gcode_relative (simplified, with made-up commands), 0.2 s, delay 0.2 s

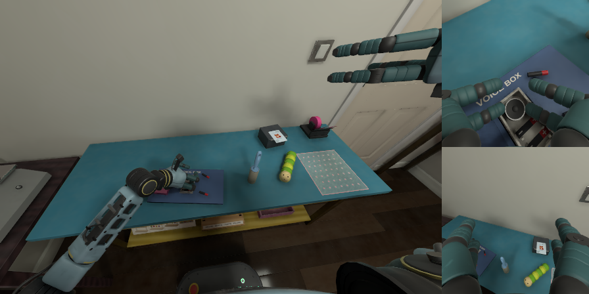R 383 -291 477, 87 36 -33, 37 -93 -4, 112, tips 19 -66 131, 19 66 131, -19 66 131, -19 -66 131. L 488 62 31, 50 -55 -67, -74 -67 1, 30, tips 19 23 109, 19 -23 109, -19 -21 108, -19 21 108. Base. Camera 131 -11 558, 68 -9 -73, -13 -99 0

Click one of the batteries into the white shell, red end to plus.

T2 G91 G1 X-1.4 Y-1.5 Z15.2 A0.0 B0.0 C0.0 S30.2
T2 M100 (middle) 0.0 -0.2 1.0
T2 M100 (ring) 0.0 1.3 1.0
